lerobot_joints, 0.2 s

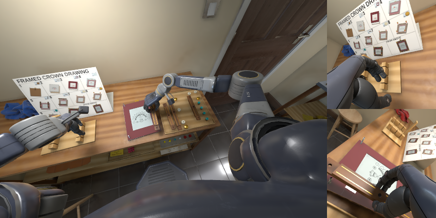R joints 31 76 -104 78 110 -49 -58, 475 -32 883, 0 0 -100, -3 100 0, 24, tips 15 27 125, 24 66 125, 7 66 125, -10 43 56, -22 42 51. L joints 83 95 -102 135 47 -76 91, 372 310 1001, 0 0 -100, -87 -50 0, 35, tips 15 -22 124, 24 -71 125, 7 -72 125, -10 -40 66, -21 -39 60. Torso joints 620. Base. Head -13 57. Camera 101 -15 1467, 52 -12 -84, -22 -97 0
{"right_j1.pos": 31.4, "right_j2.pos": 75.6, "right_j3.pos": -103.7, "right_j4.pos": 77.8, "right_j5.pos": 110.4, "right_j6.pos": -49.3, "right_j7.pos": -57.8, "right_grip.pos": 25, "right_thumb_x.pos": 15.3, "right_thumb_y.pos": 27.2, "right_thumb_z.pos": 124.6, "right_index_x.pos": 23.9, "right_index_y.pos": 66.0, "right_index_z.pos": 125.2, "right_middle_x.pos": 6.6, "right_middle_y.pos": 65.6, "right_middle_z.pos": 125.5, "right_ring_x.pos": -9.9, "right_ring_y.pos": 42.9, "right_ring_z.pos": 55.9, "right_little_x.pos": -21.9, "right_little_y.pos": 42.1, "right_little_z.pos": 51.0, "left_j1.pos": 82.8, "left_j2.pos": 94.6, "left_j3.pos": -102.1, "left_j4.pos": 134.6, "left_j5.pos": 46.8, "left_j6.pos": -75.8, "left_j7.pos": 90.7, "left_grip.pos": 36, "left_thumb_x.pos": 14.6, "left_thumb_y.pos": -21.6, "left_thumb_z.pos": 124.0, "left_index_x.pos": 23.6, "left_index_y.pos": -71.2, "left_index_z.pos": 124.9, "left_middle_x.pos": 6.6, "left_middle_y.pos": -71.5, "left_middle_z.pos": 125.3, "left_ring_x.pos": -9.7, "left_ring_y.pos": -39.8, "left_ring_z.pos": 66.0, "left_little_x.pos": -21.4, "left_little_y.pos": -39.5, "left_little_z.pos": 59.5, "t1.pos": 619.7, "forward.pos": 0.0, "left.pos": 0.0, "turn_left.pos": 0.0, "pan.pos": -13.0, "tilt.pos": 57.3}

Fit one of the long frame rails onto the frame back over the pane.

{"right_j1.pos": 22.7, "right_j2.pos": 75.6, "right_j3.pos": -103.3, "right_j4.pos": 74.7, "right_j5.pos": 109.2, "right_j6.pos": -46.4, "right_j7.pos": -53.2, "right_grip.pos": 9, "right_thumb_x.pos": 16.1, "right_thumb_y.pos": 39.9, "right_thumb_z.pos": 121.5, "right_index_x.pos": 23.3, "right_index_y.pos": 61.3, "right_index_z.pos": 124.1, "right_middle_x.pos": 6.3, "right_middle_y.pos": 58.7, "right_middle_z.pos": 122.8, "right_ring_x.pos": -10.0, "right_ring_y.pos": 43.1, "right_ring_z.pos": 55.8, "right_little_x.pos": -21.2, "right_little_y.pos": 41.3, "right_little_z.pos": 51.6, "left_j1.pos": 82.8, "left_j2.pos": 94.4, "left_j3.pos": -102.4, "left_j4.pos": 134.6, "left_j5.pos": 46.4, "left_j6.pos": -75.7, "left_j7.pos": 90.8, "left_grip.pos": 36, "left_thumb_x.pos": 14.7, "left_thumb_y.pos": -21.5, "left_thumb_z.pos": 124.0, "left_index_x.pos": 23.6, "left_index_y.pos": -71.2, "left_index_z.pos": 124.9, "left_middle_x.pos": 6.5, "left_middle_y.pos": -72.1, "left_middle_z.pos": 125.2, "left_ring_x.pos": -9.7, "left_ring_y.pos": -39.8, "left_ring_z.pos": 66.1, "left_little_x.pos": -21.1, "left_little_y.pos": -39.5, "left_little_z.pos": 59.0, "t1.pos": 620.9, "forward.pos": 0.0, "left.pos": 0.0, "turn_left.pos": 0.0, "pan.pos": -12.9, "tilt.pos": 57.2}
